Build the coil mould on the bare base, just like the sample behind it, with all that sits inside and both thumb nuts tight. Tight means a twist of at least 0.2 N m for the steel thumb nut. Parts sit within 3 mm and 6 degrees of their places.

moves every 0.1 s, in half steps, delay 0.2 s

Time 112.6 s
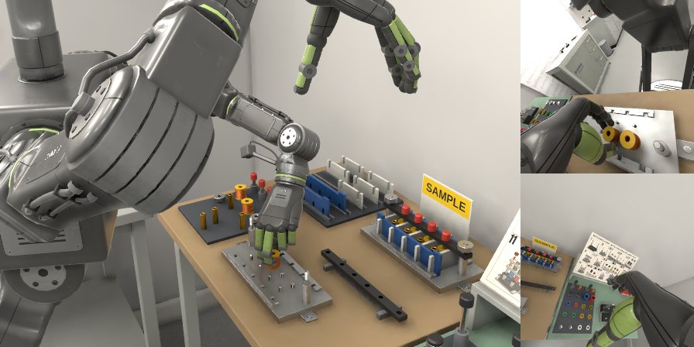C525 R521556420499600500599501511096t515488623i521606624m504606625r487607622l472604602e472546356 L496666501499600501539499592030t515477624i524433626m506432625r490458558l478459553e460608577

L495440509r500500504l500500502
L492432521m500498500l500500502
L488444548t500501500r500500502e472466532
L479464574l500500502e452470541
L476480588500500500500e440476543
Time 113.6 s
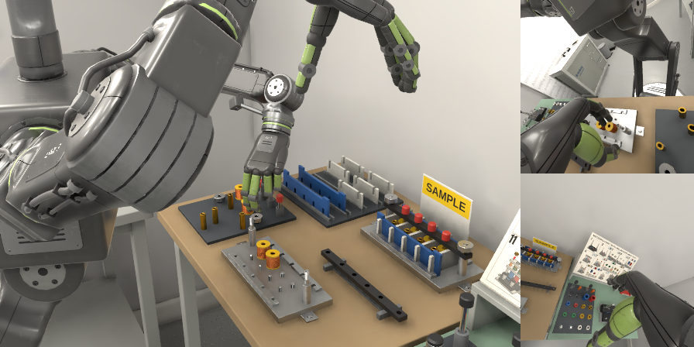C525 R521556420499600500599501511096t515488623i521606624m504606625r487607622l472604602e472546356 L490648526500600501538499592041t515481624i524425626m506425625r490460566l479461559e443596590

L476504588
L479510583501502498500
L483522569
L487534550
L492542525
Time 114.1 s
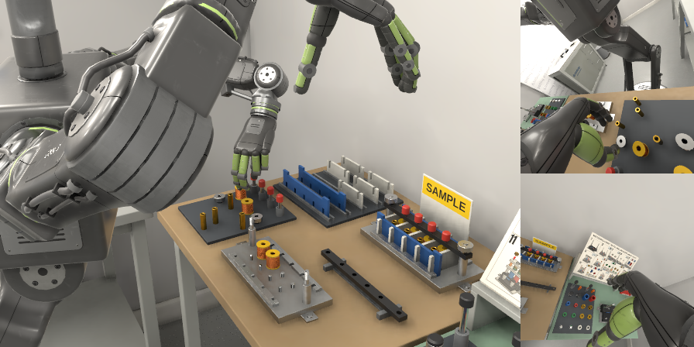C525 R521556420499600500599501511096t515488623i521606624m504606625r487607622l472604602e472546356 L484650552500600500539500592041t515481624i524425626m506425625r490460566l479461559e427592596

L498542508
L498534499
L499522497
hold
L498500496
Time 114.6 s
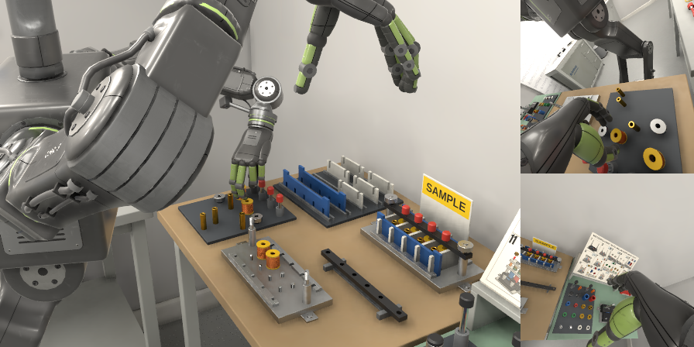C525 R521556420499600500599501511096t515488623i521606624m504606625r487607622l472604602e472546356 L482660559500600501539499592041t515481624i524425626m506425625r490460566l479461559e425594596

hold
L498498499
hold
hold
hold
hold
